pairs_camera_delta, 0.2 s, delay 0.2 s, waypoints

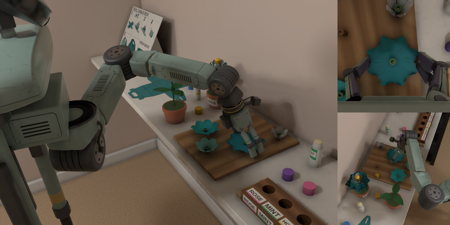R 249 96 1007, 39 74 54, 33 44 -84, 109. Camera 633, -9 -87 -49

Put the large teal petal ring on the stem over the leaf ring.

position x=-13 y=-39 z=-11 rotation rx=+0.0 ry=+0.5 rz=+0.2 grip=-2
